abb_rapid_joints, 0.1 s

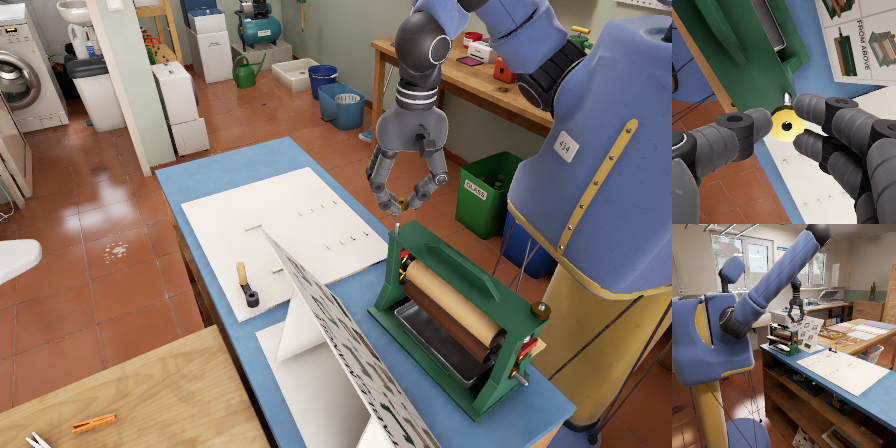R joints 139 18 -111 122 -62 37 -155, 554 26 1166, 0 -1 -100, 98 -18 1, 15, tips 0 -20 176, 15 16 178, -15 18 177. Torso joints 644. Base. Camera 831 580 1595, -21 -75 -62, -96 27 0
MoveAbsJ [138.9,18.3,-111.0,122.0,-62.0,36.6,-155.4], vmax, fine, tool0;
g_MoveTo 15.1;
Set_thumb [0.0,-20.2,175.6];
Set_index [15.2,16.3,177.7];
Set_middle [-15.2,18.4,177.5];
Set_torso [644.3];
Set_base [0.0,0.0,0.0];

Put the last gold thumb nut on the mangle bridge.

MoveAbsJ [138.4,18.2,-111.1,122.2,-61.8,36.0,-155.2], vmax, fine, tool0;
g_MoveTo 0.4;
Set_thumb [0.0,-3.0,168.3];
Set_index [15.2,3.7,171.9];
Set_middle [-15.2,4.5,172.6];
Set_base [0.0,0.1,0.0];
